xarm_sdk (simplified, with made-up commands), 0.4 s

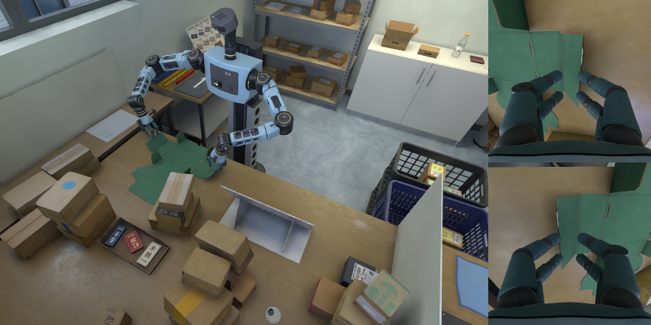R 464 -296 82, -1 32 -95, -2 95 32, 22, tips 19 -20 131, 19 19 131, -19 18 131, -19 -18 131. L 451 177 82, 0 -32 -95, -3 95 -32, 21, tips 18 19 131, 19 -18 131, -19 -18 131, -19 18 131. Base. Camera 1253 863 1186, -59 -37 -72, -55 83 3
right.set_servo_cartesian([463.9, -295.9, 81.9, 161.3, -0.3, -178.5])
right.set_gripper_position(171)
right.move_thumb(18.7, -19.7, 131.1)
right.move_index(18.6, 19.0, 131.3)
right.move_middle(-18.6, 18.2, 131.1)
right.move_ring(-18.6, -18.1, 131.0)
left.set_servo_cartesian([451.2, 177.3, 81.7, -161.1, -0.3, -178.6])
left.set_gripper_position(162)
left.move_thumb(18.4, 19.4, 131.0)
left.move_index(18.6, -18.0, 131.1)
left.move_middle(-18.6, -17.9, 131.1)
left.move_ring(-18.6, 18.1, 131.2)
base.move(0.0, 0.0, 0.0)

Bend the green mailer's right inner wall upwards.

right.set_servo_cartesian([463.4, -318.1, 82.6, 157.9, 0.3, -178.5])
right.set_gripper_position(212)
right.move_thumb(18.7, -21.6, 130.9)
right.move_index(18.6, 22.2, 131.5)
right.move_middle(-18.6, 22.4, 131.2)
right.move_ring(-18.6, -22.6, 130.7)
left.set_servo_cartesian([449.9, 200.0, 81.5, -158.2, 0.2, -178.5])
left.set_gripper_position(214)
left.move_thumb(18.4, 22.6, 130.9)
left.move_index(18.6, -21.6, 131.0)
left.move_middle(-18.6, -21.3, 131.1)
left.move_ring(-18.6, 22.1, 131.2)
base.move(0.0, 0.2, 0.0)
